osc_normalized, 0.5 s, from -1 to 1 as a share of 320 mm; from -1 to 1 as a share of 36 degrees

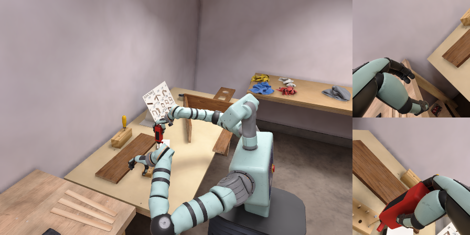R 656 -229 941, 8 1 -100, 100 0 8, 38, tips 13 16 105, 17 68 106, 3 65 106. L 539 222 1012, 26 0 -97, -97 0 -26, 48, tips 13 -9 104, 18 -70 105, 3 -70 106. Base. Camera 45 995 1787, 33 -82 -47, -92 -39 4

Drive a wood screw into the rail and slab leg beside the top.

[0.000, -0.002, -0.013, 0.000, 0.000, 0.000, 0.43, 0.000, 0.000, 0.000, 0.000, 0.000, 0.000, 0.000, 0.000, 0.000, -0.001, 0.000, 0.000, 0.000, 0.000, 0.000, -0.20, 0.000, 0.000, 0.000, 0.000, 0.000, 0.000, 0.000, 0.000, 0.000, 0.000, 0.000, 0.000]
